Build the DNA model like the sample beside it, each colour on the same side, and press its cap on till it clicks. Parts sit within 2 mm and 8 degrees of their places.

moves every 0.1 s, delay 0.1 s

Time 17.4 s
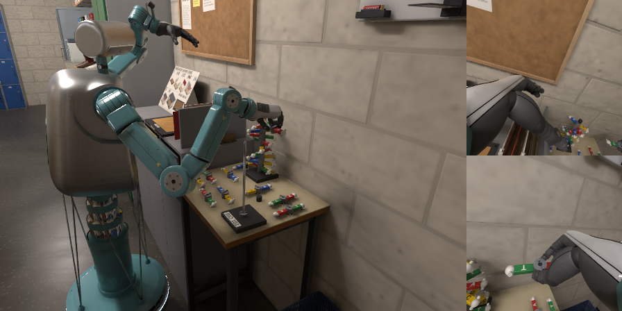C523 R534570492529576558596474487013t515527625i515565626m506544565e462600447 L453510588565555448439497421096t515512623i521394624m504394625e380523649

R475476456499498506500
R477486455496498511500e493473465
R479496456494498514500e485468457
R482505462494498515500e481472461
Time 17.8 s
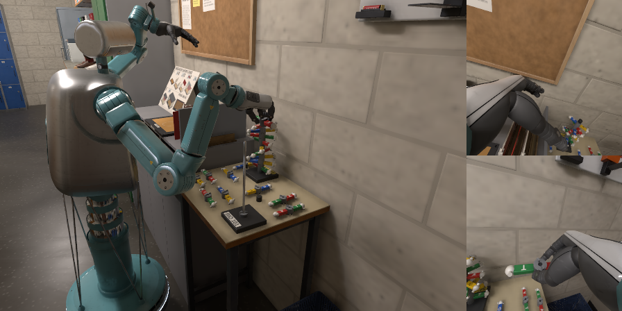C523 R524562473519581556598484490013t515527625i515565626m506544565e459590433 L453510588565555448439497421096t515512623i521394624m504394625e380523649

R485510468495498514500e482480472
R488511475496499509500e484490482
R490510481497499505500e486497488
R494506490e492500494
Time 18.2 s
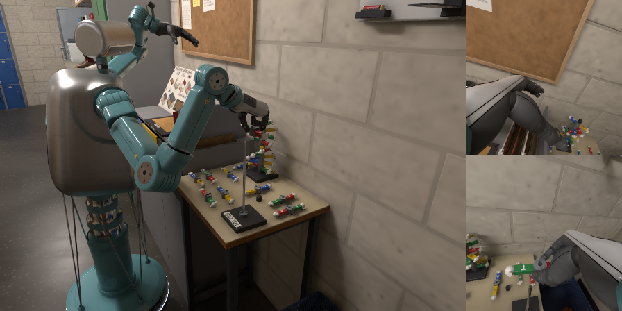C523 R517566460504586551600499493013t515527625i515565626m506544565e452585424 L453510588565555448439497421096t515512623i521394624m504394625e380523649

hold
R500500500
hold
R499500501
R495501507e496500497
